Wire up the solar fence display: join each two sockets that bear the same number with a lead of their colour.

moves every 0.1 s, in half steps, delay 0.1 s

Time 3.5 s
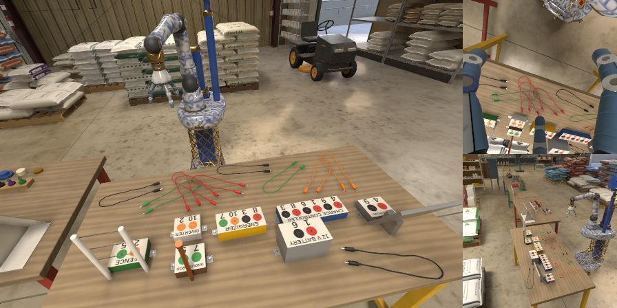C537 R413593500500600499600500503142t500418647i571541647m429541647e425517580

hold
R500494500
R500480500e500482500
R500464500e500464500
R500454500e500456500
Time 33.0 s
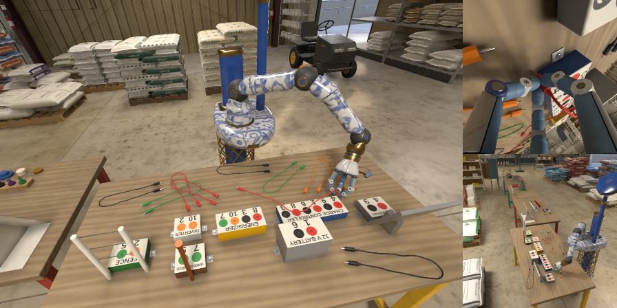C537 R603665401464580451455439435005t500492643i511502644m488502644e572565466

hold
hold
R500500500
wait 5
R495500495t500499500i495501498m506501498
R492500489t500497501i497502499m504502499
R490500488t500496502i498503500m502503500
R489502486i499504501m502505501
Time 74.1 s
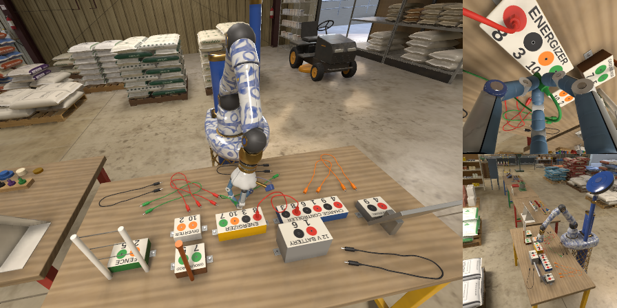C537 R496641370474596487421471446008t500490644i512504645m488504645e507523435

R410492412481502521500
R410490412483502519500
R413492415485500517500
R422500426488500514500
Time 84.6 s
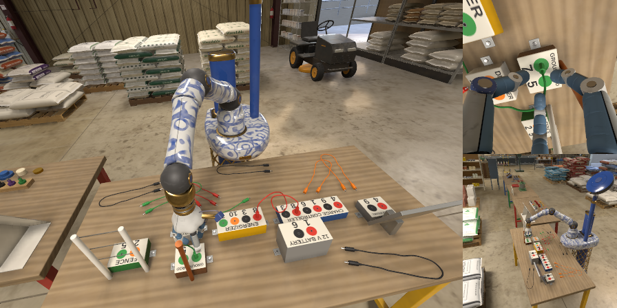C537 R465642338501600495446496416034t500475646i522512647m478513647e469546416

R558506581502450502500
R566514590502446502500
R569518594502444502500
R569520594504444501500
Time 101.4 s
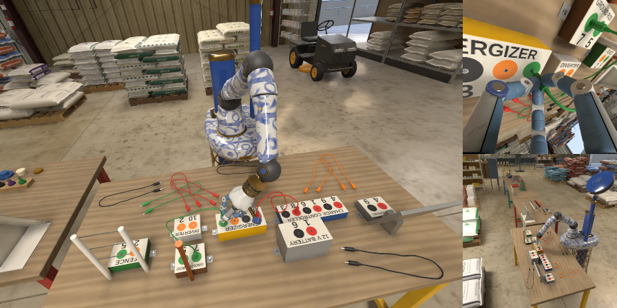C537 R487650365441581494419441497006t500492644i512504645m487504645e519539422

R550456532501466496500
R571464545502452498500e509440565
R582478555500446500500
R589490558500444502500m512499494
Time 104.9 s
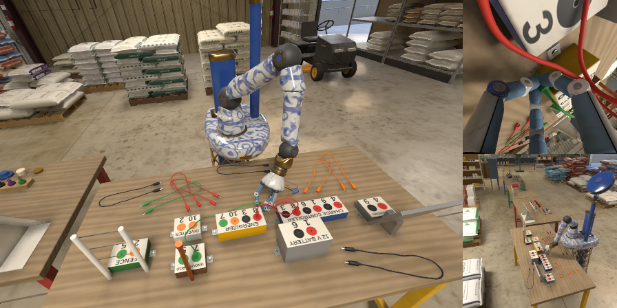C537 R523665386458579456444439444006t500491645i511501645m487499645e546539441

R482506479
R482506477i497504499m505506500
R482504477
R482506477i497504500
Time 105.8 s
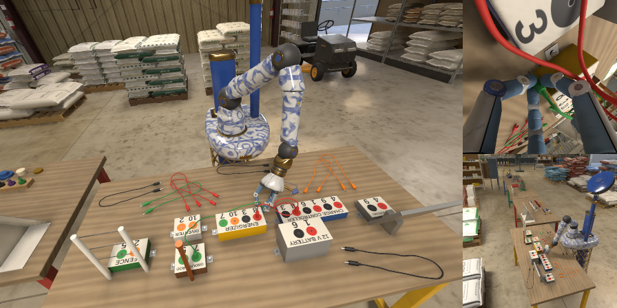C537 R522665385459580457443440444011t500486647i510504646m485497645e544539440

R482504479
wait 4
R482504479
R484504476
hold
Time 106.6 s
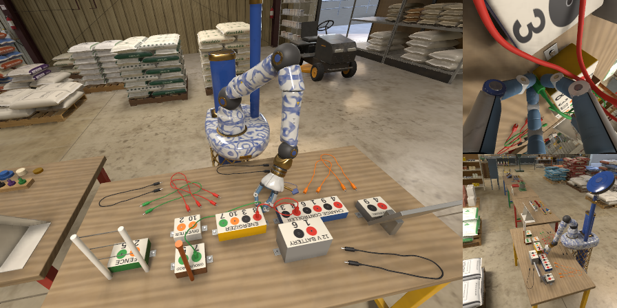C537 R522665384459580457443440444012t500485647i509504646m484496645e544539440

hold
hold
hold
R483504481
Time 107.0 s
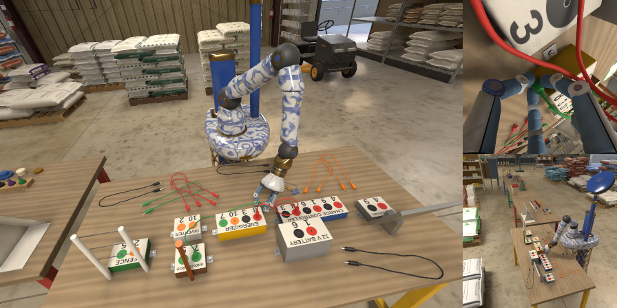C537 R522665384459580457443440444013t500483648i509504646m483499647e544539440

hold
Rm508502498
hold
Ri497506501m509502498
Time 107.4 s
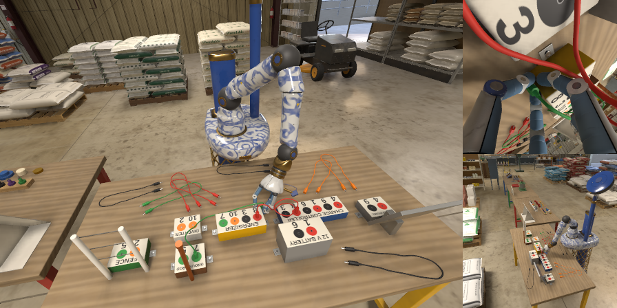C537 R521665382458580456443440444013t500484648i510498644m483502647e544540439

Rt500510496i493503499m514500496
Rt500513494i489501496m518497493
hold
hold
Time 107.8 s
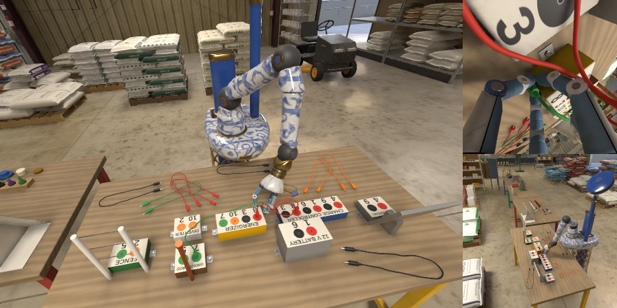C537 R521665382458579456443439444012t500486648i509498644m483502647e544540440

hold
R493500495
hold
R493498495
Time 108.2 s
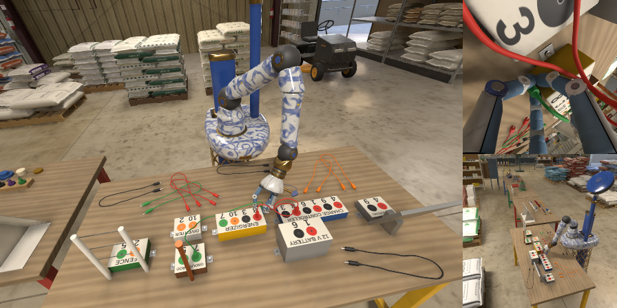C537 R521665382458579456443439444011t500486647i508497644m483502647e544540440

R493498497
hold
R496496499
hold
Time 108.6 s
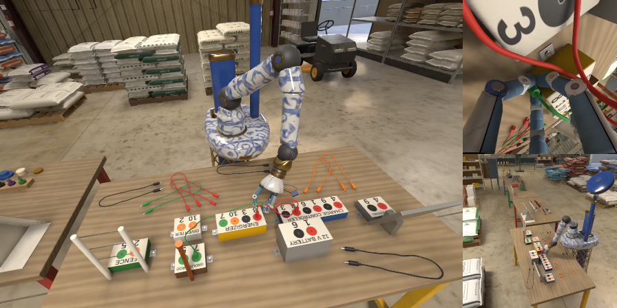C537 R521665382458579456443439444010t500486647i508497644m483503648e545540440

R498496500
R498496502
R501496504e496496501
R503494506e494494501
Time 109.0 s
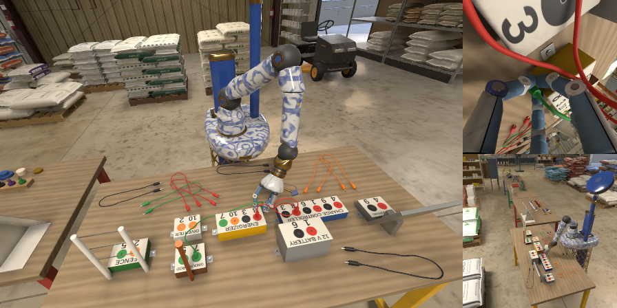C537 R521665383458579456443439444008t500488647i507498644m485505648e545539440

R505494507
R506494509
R510488512
R511482516t500498501i505504503m498501501
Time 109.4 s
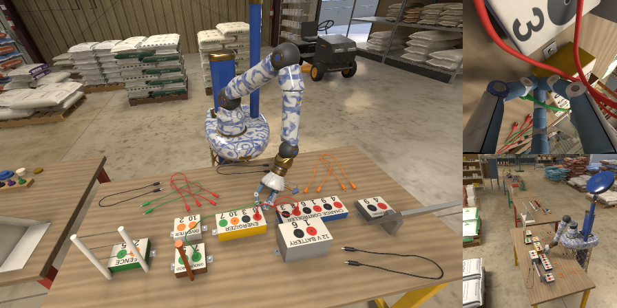C537 R523664385458579456444439445000t500491645i505501643m493504645e544538441

R511472516t500498501
R508470513
R505482505m499501501
R500494502
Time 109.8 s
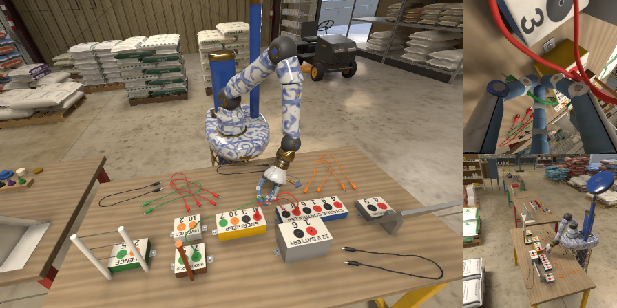C537 R525658388458579456443439445005t500489646i509505646m491505646e542534444

hold
hold
R498490500t500498500i503502500m498502499
R492478501504500497500t500492500i508505500m493504499
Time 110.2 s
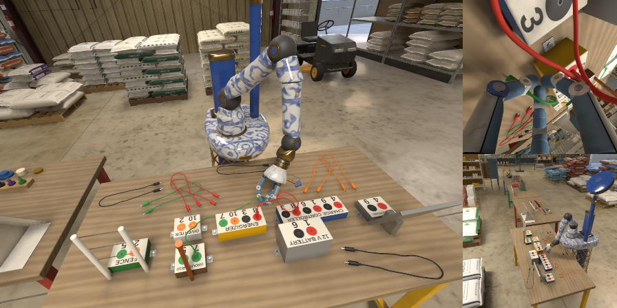C537 R525658388458579456444439444006t500489646i509505646m490505647e542533445

R474460504510500490500t500489500i510506500m491506500
R454444506517500483500
R431436512526500475500
R415432514533500470500t500499500
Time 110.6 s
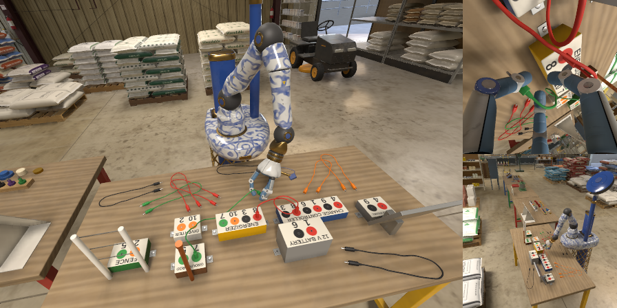C537 R518649389465586464439450439027t500478646i518511646m482510646e530524446

R407428514535502468500
R405428514535502468500
R409432515533500468500
R415436514528500471500
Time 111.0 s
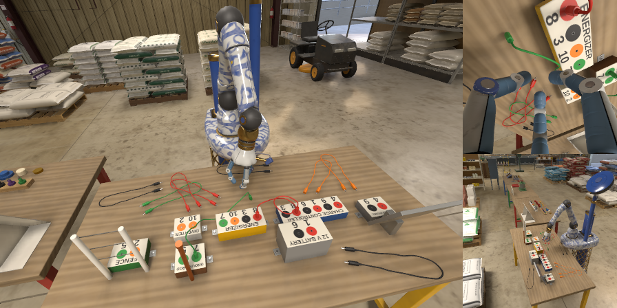C537 R499634393486598486430480431029t500478646i519511646m481511647e498511452

R433448511521500478500
R453462508514500487500
R472480505509500494500
R490492502504500497500
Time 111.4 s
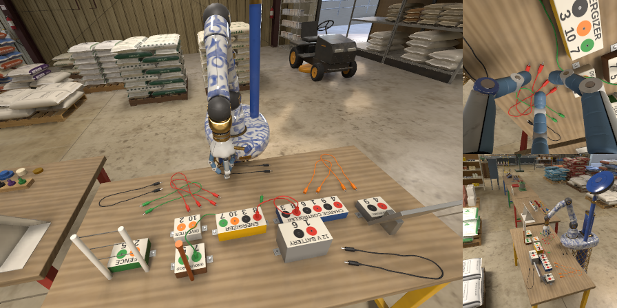C537 R487624395499600499429499429029t500478646i519511646m481511647e487509458

hold
R500500500
Rt500499500m499500500
R502502500500494500500t500498500i502501500m498501500
R508506501500484500500
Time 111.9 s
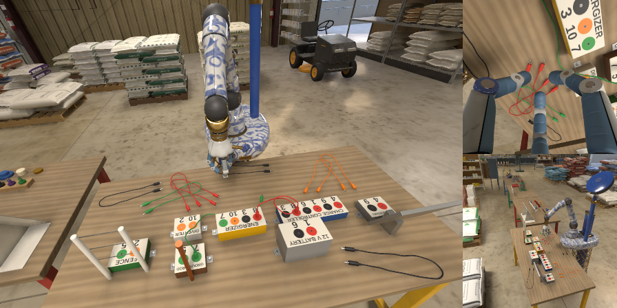C537 R486624396500600500429500430029t500478646i519511646m481511647e487509458

R519512503500468500500
R527520504500452500500
R533524504500438500500
R538528506500428500500
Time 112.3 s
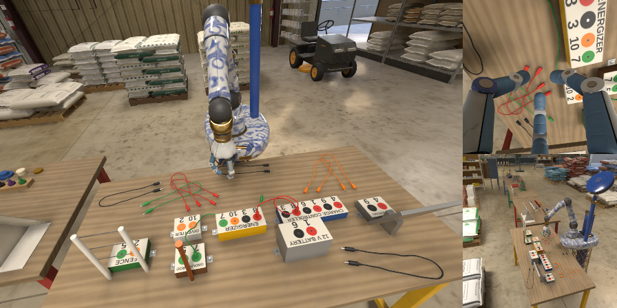C537 R489626396500600500447500415033t500476646i521512646m479512647e487509457

R542530507500424500500
R544530507500424500500e492510477
R544530507500424500500
R542532507500424498500
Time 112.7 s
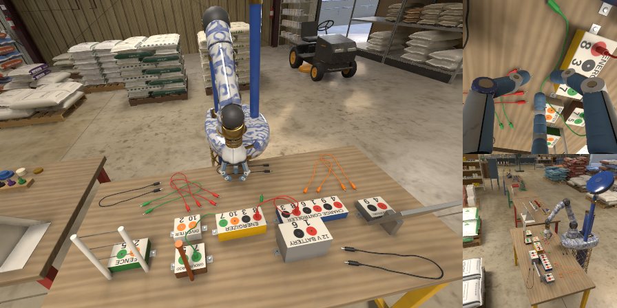C537 R498633398499600500499500400033t500476646i521512646m479512647e486511453

R544532507500424498500
R544530507500424500500
R546532506500424500500
R548534506500424500500
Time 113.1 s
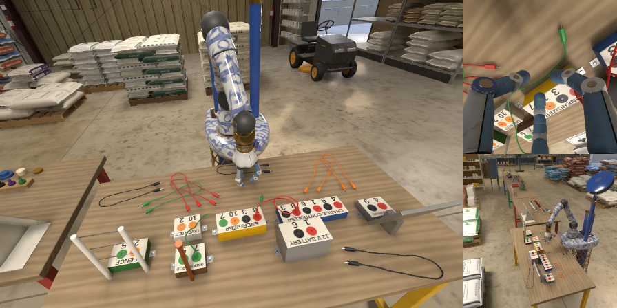C537 R508640399500600500554500416033t500476646i521512646m479512647e486514446

R552538507500428498500
R556544509500432498500
R552548507500442500500
R541552505500458500500
